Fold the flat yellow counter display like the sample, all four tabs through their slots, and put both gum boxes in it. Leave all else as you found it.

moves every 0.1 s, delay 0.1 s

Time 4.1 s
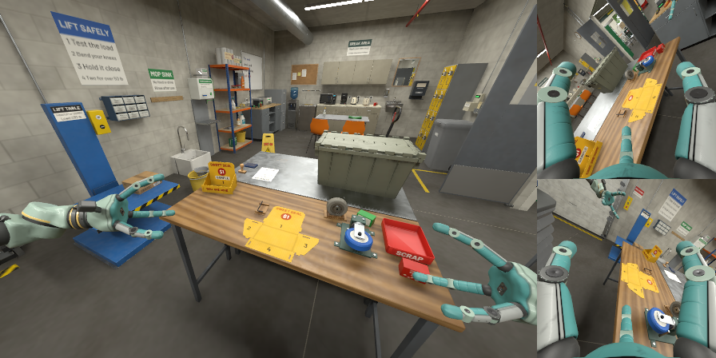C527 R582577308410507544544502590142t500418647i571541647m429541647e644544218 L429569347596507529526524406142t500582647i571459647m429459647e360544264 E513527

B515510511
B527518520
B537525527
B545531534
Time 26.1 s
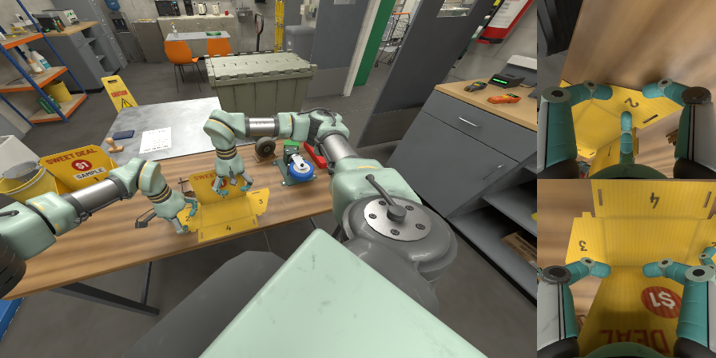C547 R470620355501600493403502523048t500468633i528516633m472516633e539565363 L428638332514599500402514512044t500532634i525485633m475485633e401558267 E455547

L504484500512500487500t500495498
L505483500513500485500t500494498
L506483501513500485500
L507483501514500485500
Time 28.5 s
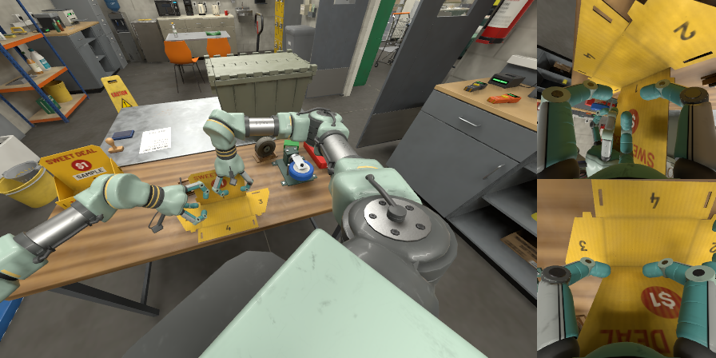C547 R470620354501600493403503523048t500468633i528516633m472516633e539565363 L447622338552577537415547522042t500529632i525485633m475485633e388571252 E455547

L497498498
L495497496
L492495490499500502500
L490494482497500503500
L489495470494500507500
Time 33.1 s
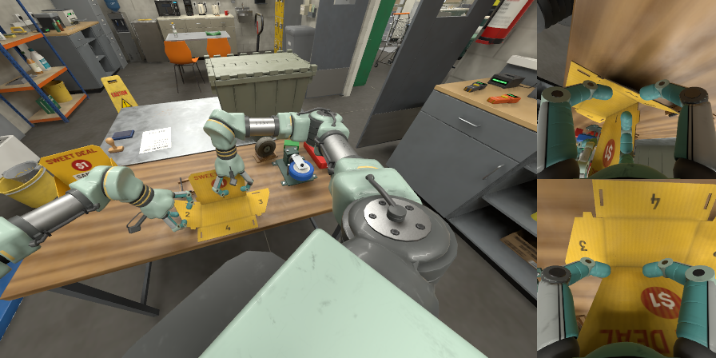C547 R470620355501600493403502523048t500468633i528516633m472516633e539566363 L429630334536591521407533517042t500528632i525485633m475485633e390562256 E455547

L508486500514500485500t500498500
L507487501513499486500t500500501
L508490501509499489500t500501501
L510493502t500502501
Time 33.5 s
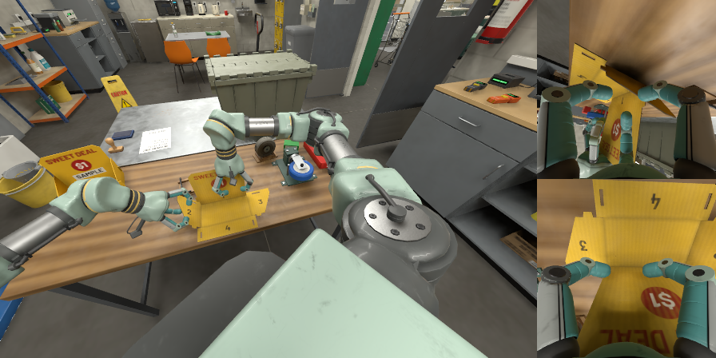C547 R470620354501600493403503523048t500468633i528516633m472516633e539565363 L433625334551578536414546522040t500526632i525485633m475485633e384571246 E455547

L514495504t500502500
L517496505t500502500
L518496505
L517496505t500501500
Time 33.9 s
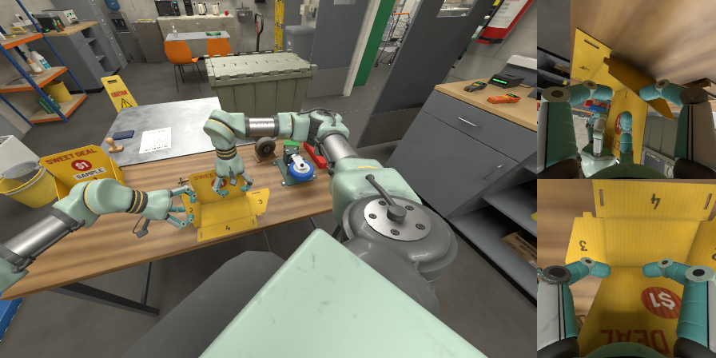C547 R470620354501600493403503523048t500468633i528516633m472516633e539565363 L437624335553577537415547523042t500529632i525485633m475485633e385572247 E455547

L515496504
L515496504
L513496504
L511496503
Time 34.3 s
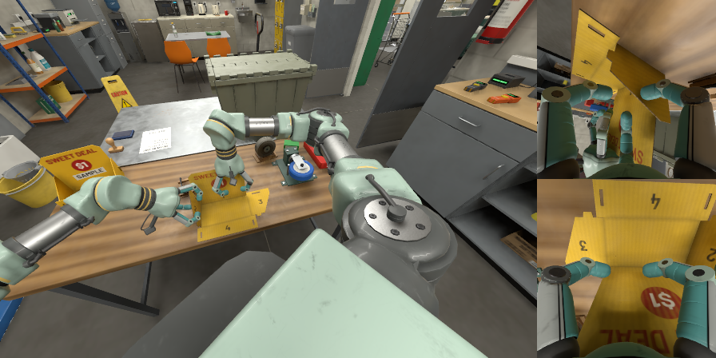C547 R470620354501600493403503523048t500468633i528516633m472516633e539565363 L442622337552577537415547523043t500530632i525485633m475485633e386571249 E455547

L511497503
L511498503
L510499502
Lt500498501
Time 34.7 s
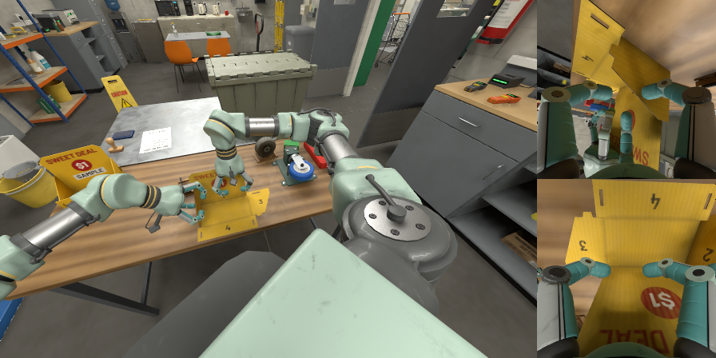C547 R470620355501600493403503523048t500468633i528516633m472516633e539565363 L444622338552577537415547522044t500532632i525485633m475485633e388571251 E455547

L507499502t500497501
Lt500496501
Lt500495501
Lt500494501
R502510498 L506499502t500496501i502499500m498499500
R502507499 L503497500
R501499500 L498494499501503500500
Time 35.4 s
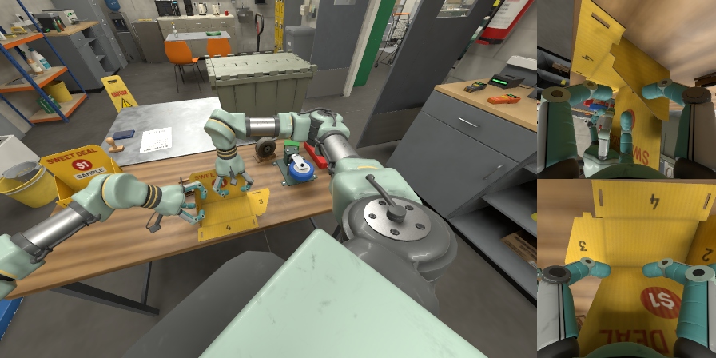C547 R470620355501600493403502523048t500468633i528516633m472516633e540566363 L445622338551577537414547521045t500532633i526485633m474485633e388570252 E455547

R501488503 L490490497503504501500
R500473505 L479485496505506503500
R499455506 L468480494508508505500t500499499
R498440507500499500500 L460476494510511507500t500502499
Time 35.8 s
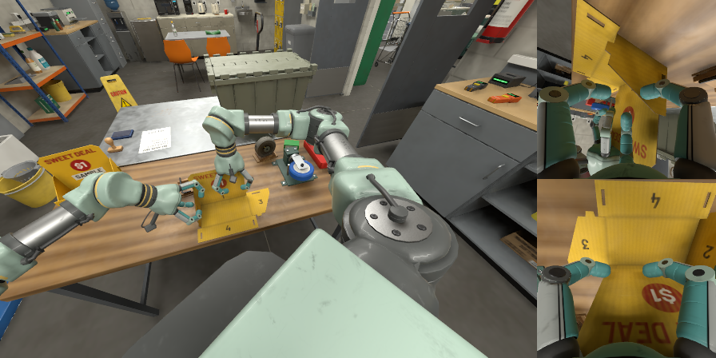C547 R470618355502600491403504522048t500468633i528516633m472516633e539563362 L442619336552577537415545526045t500529633i527484633m473484633e386569248 E455547

R499433508500497500500 L457474496512513508500
R502432512500494501500 L455473498513515510500t500502500
R505433518500492502500 L455474500514516511500
R509434524500489502500 L455473501514516511500
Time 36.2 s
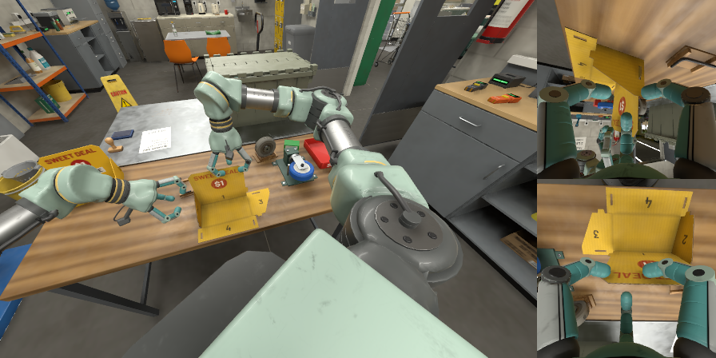C547 R470598358502600491402504520048t500468633i528516633m472516633e538551363 L428612336551577540416534542046t500531633i527484633m473484633e382564244 E455547

R511436528500487503500 L456473501514516511500
R515442528500484503500 L457472501514515511500
R519451526501483504500 L458472501514516512500
R527467521501482504500 L461471504514515512500
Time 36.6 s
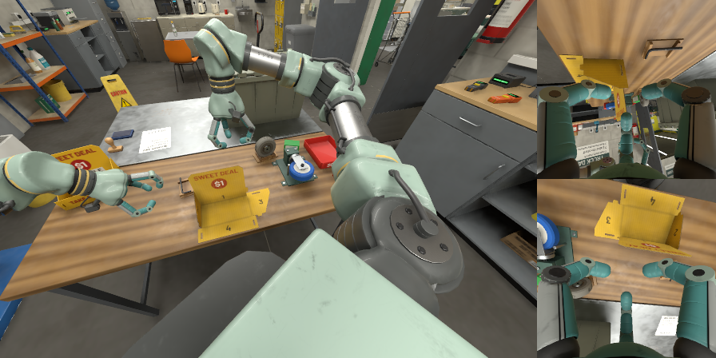C547 R473577367500600491400501506048t500468633i528516633m472516633e540537362 L414603337549576543422515561046t500531633i527484633m473484633e379558241 E455547

R534486514501482504500 L467469508513516513500
R540507506501482503500 L476466513513515512500
R544526498501483503500 L485462519513516513500
R544541491501484503500 L493460523513515513500
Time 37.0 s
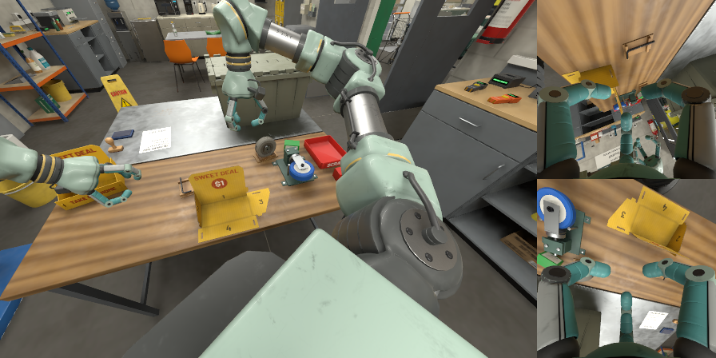C547 R483570373497600492401496485048t500468633i528516633m472516633e550532361 L402593340546576546434494575046t500531633i527484633m473484633e380552242 E455547

R540550485501485503500 L498458526513516513500
R532554481501485503500 L501458527513515513500
R523557476501485503500 L503459526513515513500
R513559472501484503500 L507465524513515513500
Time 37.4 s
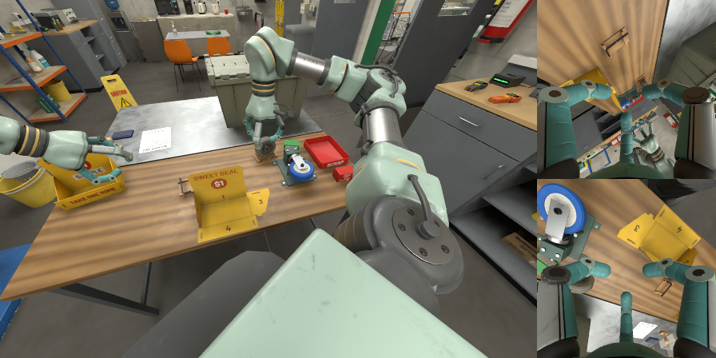C547 R496585370495600492406493467048t500468633i528516633m472516633e566542358 L399580348544575549451474583046t500531633i527484633m473484633e384544249 E455547

R505561469501484503500 L512473521513515514500
R500561467501485503500 L520485516513515514500
R498560468501486503500 L528496510512515514500
R497558470501487503500e501518499 L536505506512515514500
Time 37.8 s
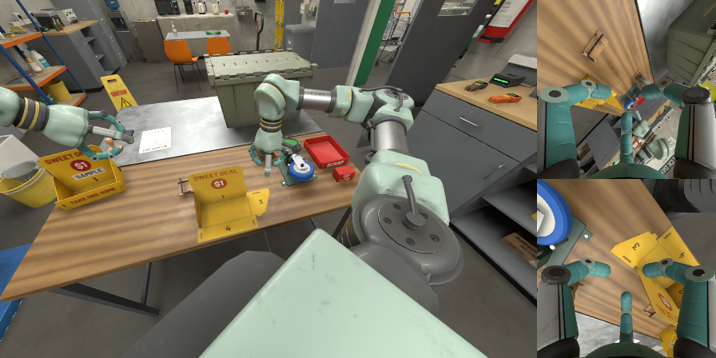C547 R499605361493599493414490451048t500468633i528516633m472516633e573551355 L402570356541574553471456585046t500531633i527484633m473484633e390538256 E455547

R497555474501489503500 L541511502512515514500
R497549480500491503500 L544516500512515514500
R498540486500494502500 L545519499512515514500
R499530492 L547521499512515514500
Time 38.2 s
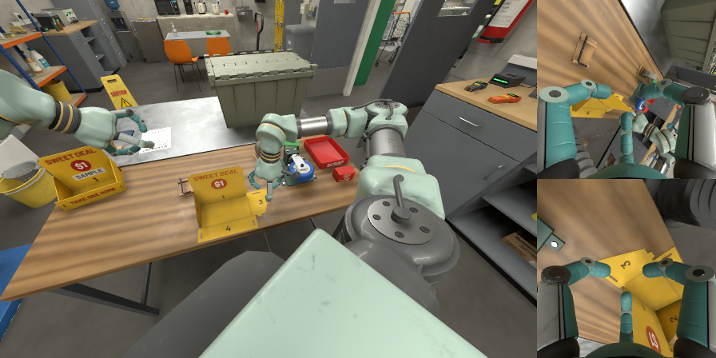C547 R498625352491599492421488439048t500468633i528516633m472516633e573557355 L415574359539573556494441581046t500531633i527484633m473484633e389541256 E455547

R500520496 L547522499512515514500
R500511498 L547522499511514514500
R500504499 L544521500510513513500
L539520502508511511500
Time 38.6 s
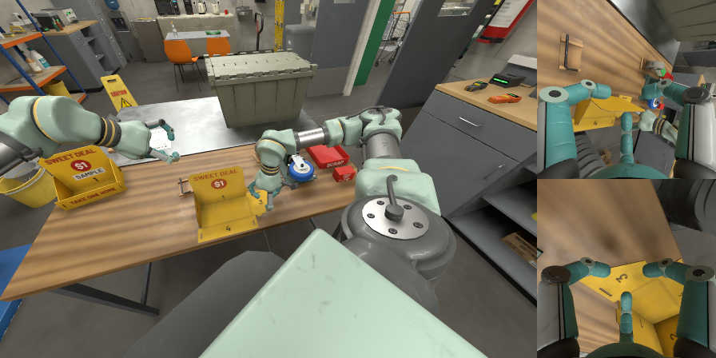C547 R498634350490599492423487437048t500468633i528516633m472516633e573560355 L430581359536572559518432571046t500531633i527484633m473484633e389545256 E455547

L532517504506509509500
L523513505504506506500
L514509505503503503500
L507505503
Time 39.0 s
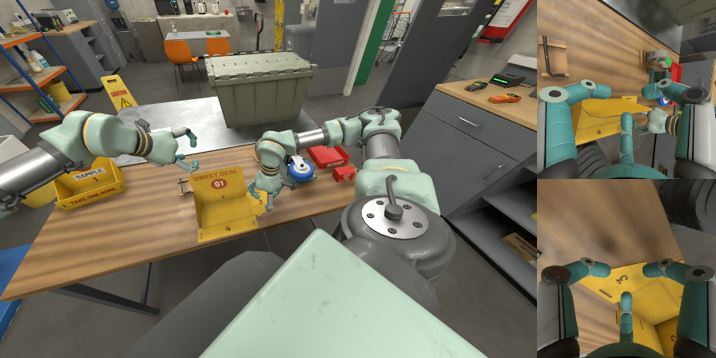C547 R498634350490599492423488437048t500468633i528516633m472516633e572561355 L442588361535571561534430563046t500531633i527484633m473484633e393548260 E455547

hold
hold
hold
hold
hold
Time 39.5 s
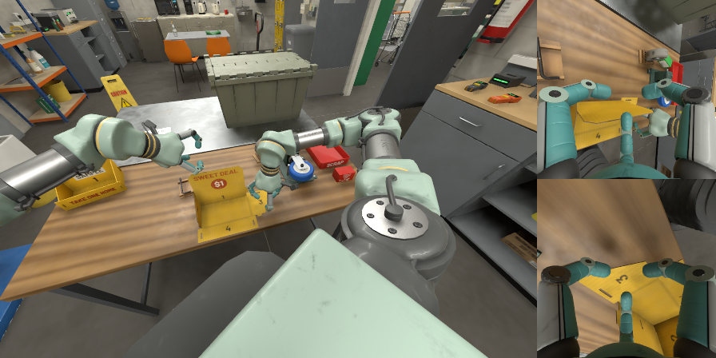C547 R498634350490599492423487437048t500468633i528516633m472516633e572561355 L444589362535571562535429561046t500531633i527484633m473484633e394549261 E455547

hold
L500498497
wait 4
R500502499t500502499i498499499m502499499 L500504496500499500500
R500504499500499500500t500507497i491495496m509495496 L500508494
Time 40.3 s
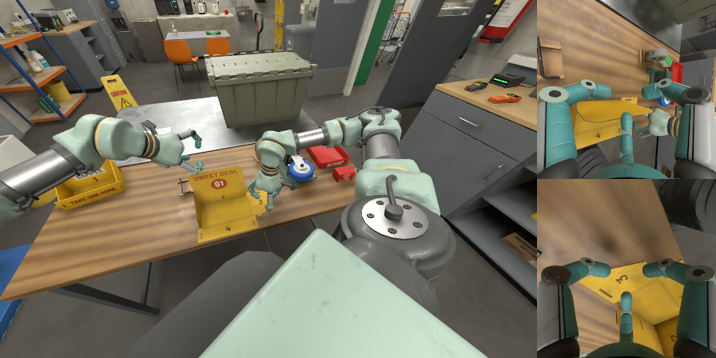C547 R498634350490599492423488437048t500468633i528516633m472516633e572561355 L444589362535571562535429561046t500531633i527484633m473484633e394549261 E455547

R500507500t500502499i497498499m503498499 L500512493500498500500
R500507500501498500500t500507497i490494495m510495495 L500511495
R500509499t500498501i503501502m497502502 L501510497
R500510499 L501509498
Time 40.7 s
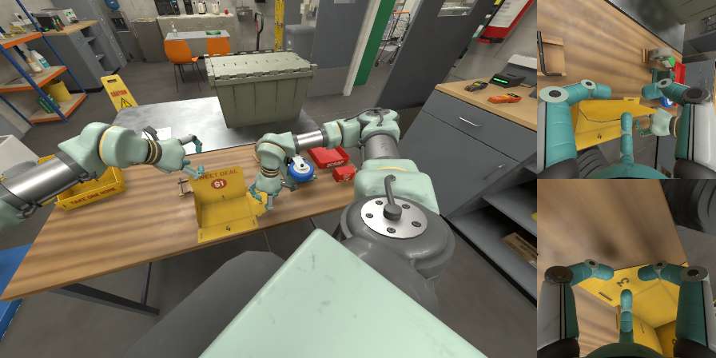C547 R498637351491599492424488436032t500474631i520512630m480512630e572561355 L443593360534571562534429562046t500531633i527484633m473484633e393551260 E455547

R500509499500500500500i505503503 L501508498
R499506499 L500506498
R497503499 L500505498
R494501500
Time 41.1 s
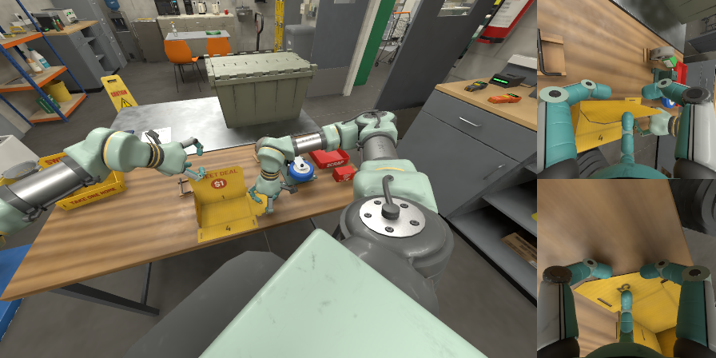C547 R498640351491599492424488436042t500470632i525514633m475515633e571563355 L443595360534570562533429562045t500531633i527484633m474488631e393553260 E455547

R491499501 Lm498495502
R489499501
Rt500500501 Lm497493503
R495499500
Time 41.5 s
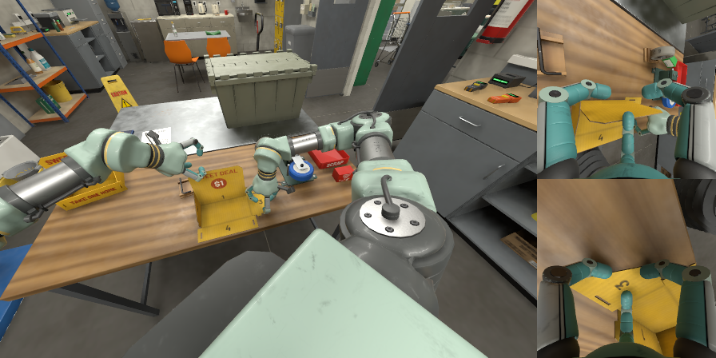C547 R495640351491599492424488436043t500469632i525514633m475515633e569564356 L443596360534571562533429562044t500531633i527484633m475488631e393553260 E455547

R497497500 Lm496492503
R497494500t500502500
R498492500501499504500t500503500 Lm495491504
R498489500501500507500 Lm495491504
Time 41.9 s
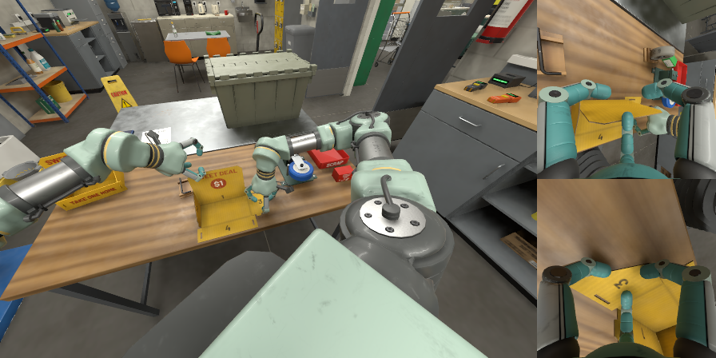C547 R495639351491599492424488436044t500468634i525514633m475515633e568563356 L443595361534571562533429562045t500531633i527484633m475487631e393553260 E455547

R499487499502500512500t500504499
R498484498503500515500t500505499 Lm494490504
R498483498503500518500t500505498
R497482497503500519500 Lm494490505
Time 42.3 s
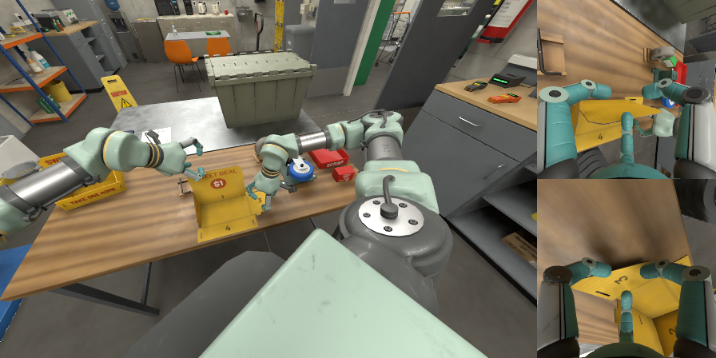C547 R494635352476597495426479436043t500469634i525514633m475515633e577561353 L443595361534571562533429562045t500531633i527484633m475486631e393553260 E455547

R496483497503500520500t500505498 Lm493490505
R496483496503501520500t500504498 Lm493490505
R495483496503501520500 Lm493489505
R494484496503501520500
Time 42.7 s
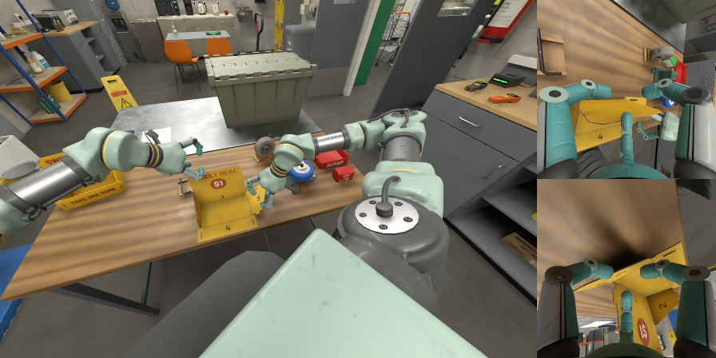C547 R493630351458591498431467436041t500472632i525514633m475515633e584559349 L443595361534571562533429562046t500531633i527484633m474485632e392553260 E455547

R494485496503501520500t500501500 Lm493489504
R494486496503500519500 Lm493489504
R493489495502500513500t500499500
R490493495t500499500
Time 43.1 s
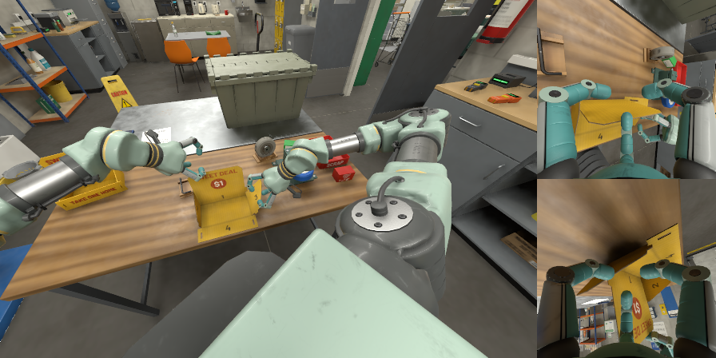C547 R490625350439579502439455435041t500473632i525514633m475515633e592556344 L443595361534571562533429562046t500531633i527484633m473485633e393553260 E455547

R486495494 Lm493489504
R483496494t500499500
R482496494
R483496494t500499501
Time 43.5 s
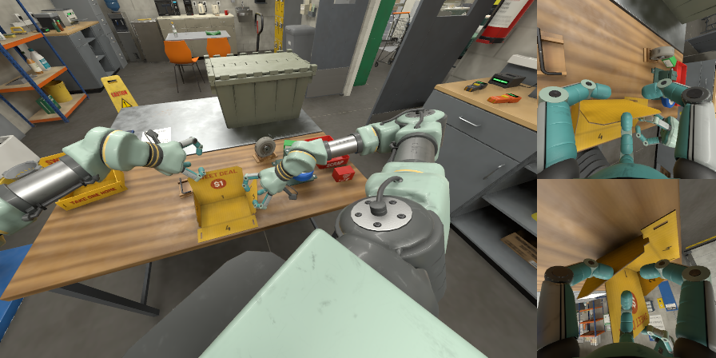C547 R486624349436577502441453435042t500471632i525514633m475515633e591557345 L443595361534571562533429562046t500531633i527484633m473485633e393553260 E455547

R485495495
R486494495
R488495495 Lm493489504
R489496495
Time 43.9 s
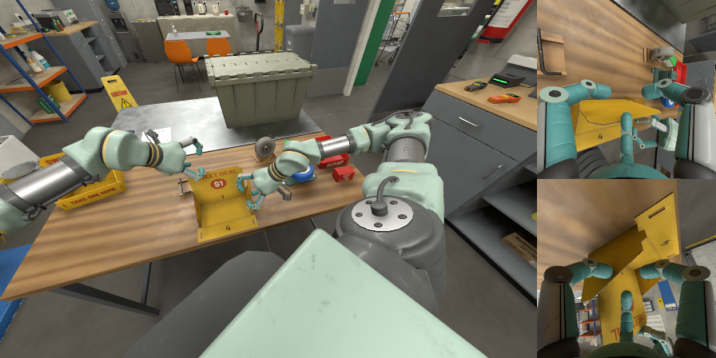C547 R481623348436577502441453435043t500470633i525514633m475515633e587559347 L443595361534571562533429562046t500531633i527484633m473485633e393553260 E455547

R489497495
R488497495
R491498496 L501505499
R493498497501500501500
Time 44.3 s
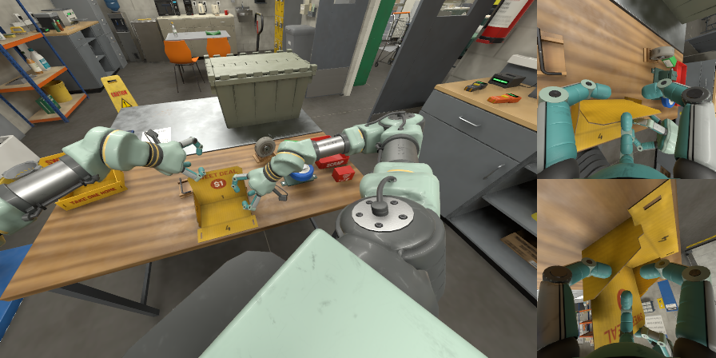C547 R478622346437577502440453435044t500468633i525514633m475515633e584561349 L443595361534571562533429562046t500531633i527484633m473484633e393553260 E455547

Rt500504499
hold
Rt500505499
hold
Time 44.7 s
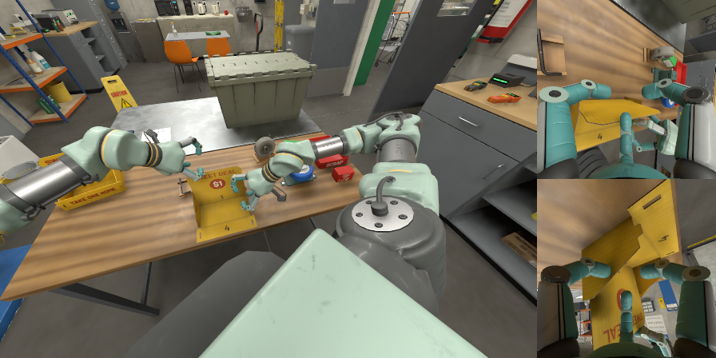C547 R477622346437577503440453435044t500468633i525514633m475515633e582561349 L443595361534571562533429562046t500531633i527484633m474483633e392553260 E455547

Rt500506500 Lm491491504
R498498499t500504500i502501500m498501500
R501496499
R506492502501498500500t500503499i502501500
R512485506503497499500
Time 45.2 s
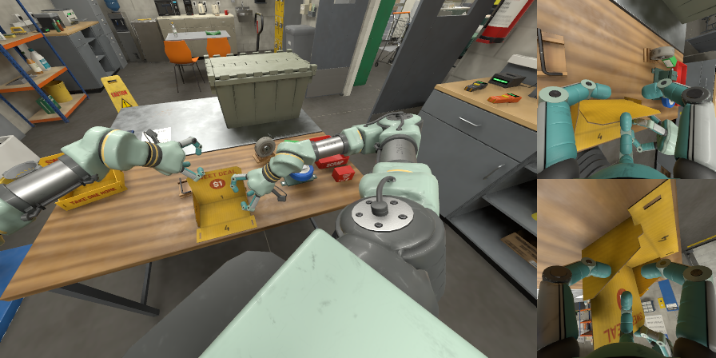C547 R477622346436577503440453435046t500469633i526515633m473516633e583561349 L443595361534571562533429562046t500531633i527484633m473484632e392553260 E455547

R518475512505496496500
R523466518508494493500t500498500
R525457521511492491500
R525451523513490488500
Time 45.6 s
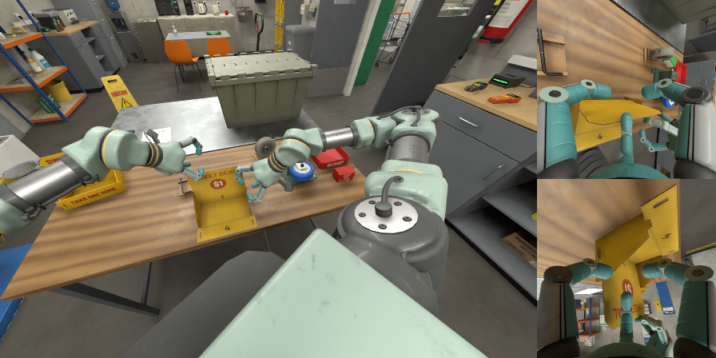C547 R484614351440580505441460429046t500470632i527515633m473516633e588557347 L443595361534571562533429562047t500531633i527484633m473484632e393553260 E455547

R525446522515489487500 Lm491491505
R525444518515488485500t500499500
R527444512514487485500
R528444506514487484500
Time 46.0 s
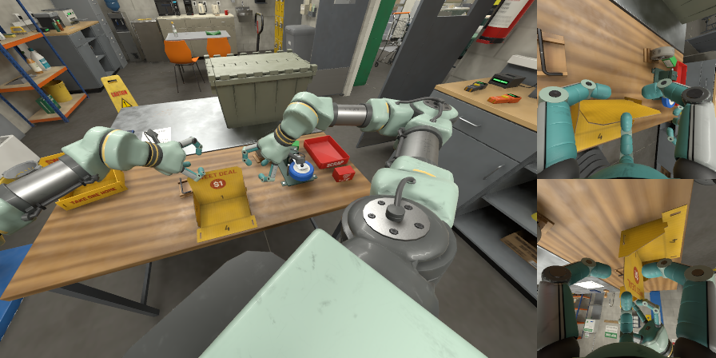C547 R493594359453587513448484416047t500469632i527515633m473516633e591550345 L443595361534571562533429562047t500531633i527484633m473484633e393553260 E455547

R525446500513487484500e490488506
R518450493513487484500e482486511
R505458485511488485500
R490467477510488486500
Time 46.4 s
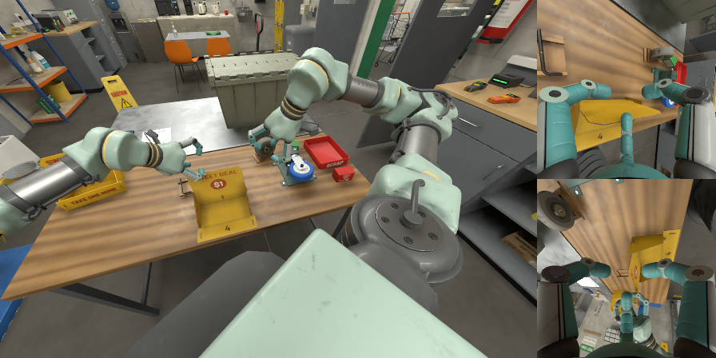C547 R500580359465592519459503409047t500468632i527515633m473516633e589547346 L443595361534571562533429562047t500531633i527484633m472484633e393553260 E455547

R474476469509489486500
R460485463508490487500
R452493458508490487500 Lm492491504
R448501455507491488500
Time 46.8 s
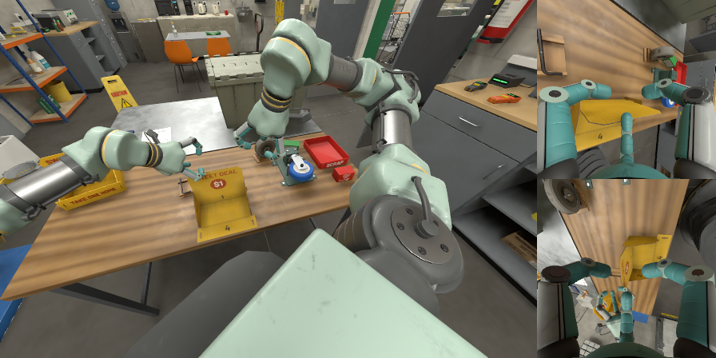C547 R490572347478594525474519405047t500468632i527515633m473516633e564539358 L443595361534571562533429562047t500531633i527484633m472484633e393553260 E455547

R448507454506491488500 L502505499501500501500
R449513454506491489500
R451518455505491489500 Lm493491504
R455523456505491489500
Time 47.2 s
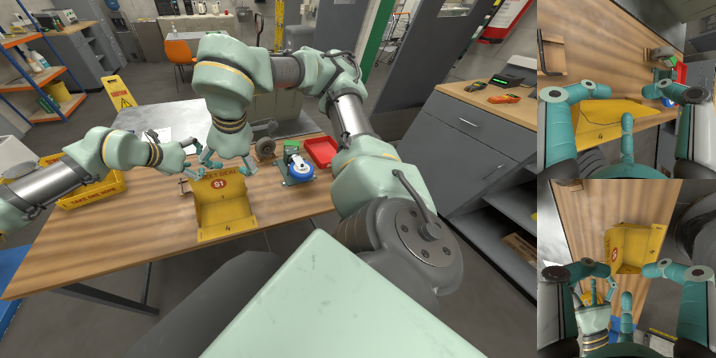C547 R476575334487594530485528405047t500468632i527515633m473516633e539533362 L443595361535571562533429562047t500531633i527484633m472485633e393553260 E455547

R461529459505491488500
R470534464505490487500e427498480
R482540470505488485500 Lm494490504
R494545477505487484500
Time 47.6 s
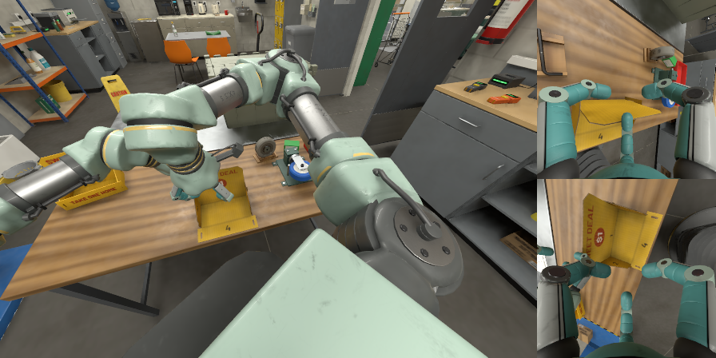C547 R463585322497594535500535406047t500468632i527515633m473516633e509531358 L443595361534571562534429562047t500531633i527484633m472485633e393553261 E455547

R504550483505487482500
R510553488505487482500
R512554492505487481500
R509554496504487481500 Lm495490504
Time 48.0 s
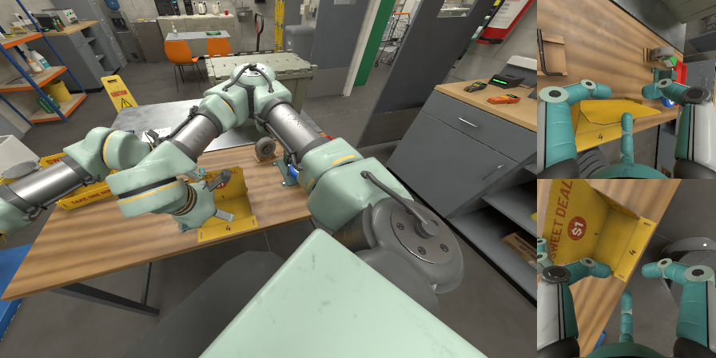C547 R464602316511590541522538410047t500468632i527515633m473516633e494536352 L443595361534571562534429562047t500531633i527484633m472485633e393553261 E455547

R503554500503487480500
R496553503503488481500 Lm495490503
R492549506502490483500
R492544507502492486500
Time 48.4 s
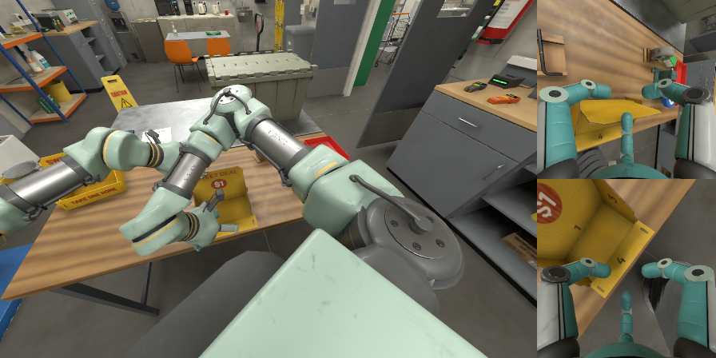C547 R465620317525585547543534416047t500468632i527515633m473516633e483545347 L443595361534571562534429562047t500531633i527484633m472485633e393553261 E455547

R496537508501494490500 Lm495489503
R502529507
R505520506500498498500 Lm496489503
R506513504
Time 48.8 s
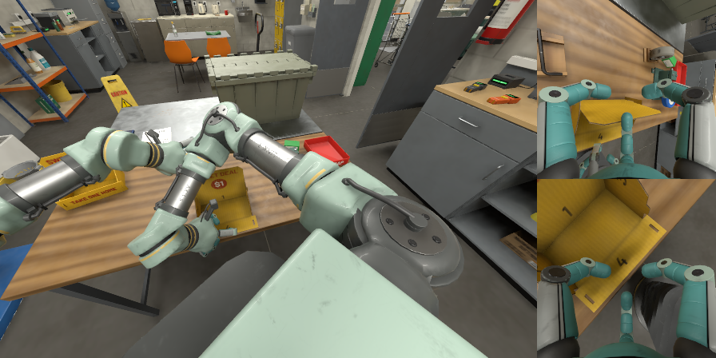C547 R464632319531581550552530420047t500468632i527515633m473516633e478553343 L444595361534571562533429562047t500531633i527484633m472485633e394553261 E455547

R504507502
R503503501
R502500500
hold
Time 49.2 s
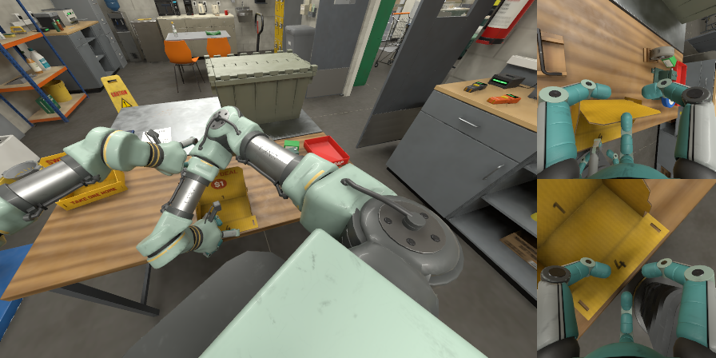C547 R465635320531581550552530420047t500468632i527515633m473516633e479556344 L444595361534571562533429562047t500531633i527484633m473484633e393553261 E455547

hold
Rt500502500i498499500m502499500 L501505501
Rt500503500i495497498m505497498 L500505503
Rt500502500i499499500m502499500 L499505507m496490503
R500499500t500502499i495497498m505497498 L499505511
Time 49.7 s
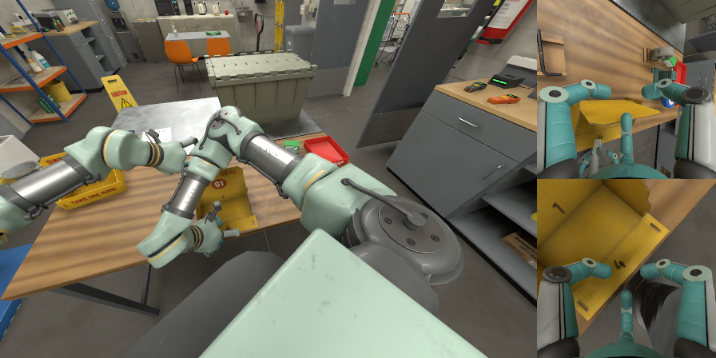C547 R465635320531581550552530420041t500470632i525514632m475514632e479555344 L443595361535571562533429562047t500531633i527484633m472484633e394553261 E455547

Rt500500501i501501501m499501501 L498505513
Rt500500501 L497505514
R500499500500501500500 L497505513
R500499500 L498505511m497491503
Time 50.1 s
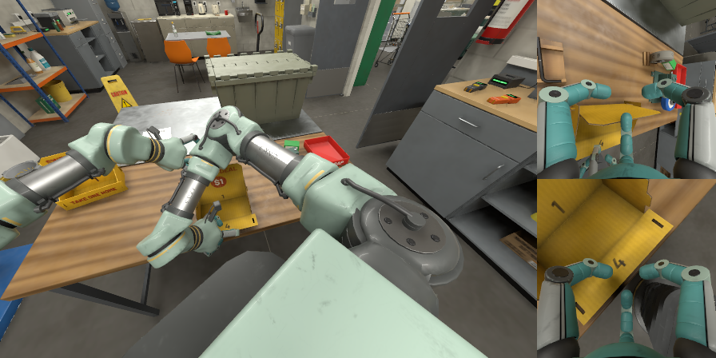C547 R465635320531581550552530420041t500471633i525514632m476515633e479555344 L442595366535571562533429562047t500531633i527484633m472484633e396553263 E455547

R499499502m499500500 L499505508
R499499504 L500505505
R498499508
R498499511 L501505501
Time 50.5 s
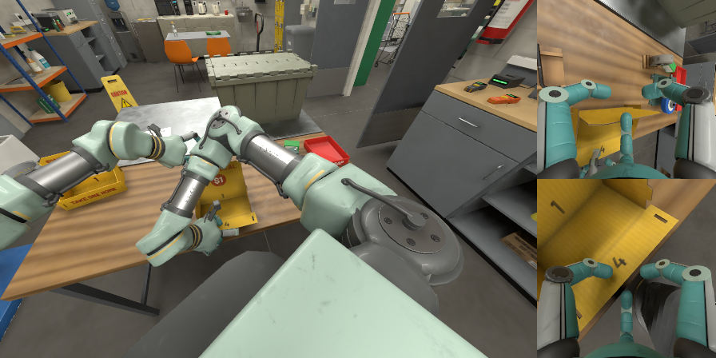C547 R465635321531581550551530420042t500471633i525514633m475515633e479555344 L442595368534571562533429562047t500531633i527484633m473484633e398553265 E455547

R497499513
R497499512
R497499509 L502505497
R499499505 L502505495m496492503
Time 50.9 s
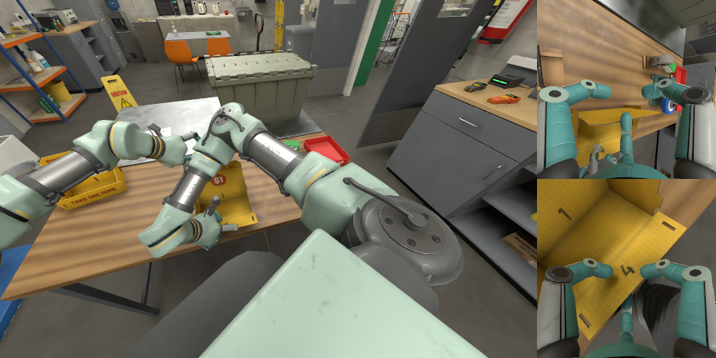C547 R464635325531581550552530420042t500471633i525515633m475515633e481554345 L442595369534571562533429562047t500531633i527484633m473484633e399553265 E455547

L503505491
R500499501 L504505489
L505505487
L505506487
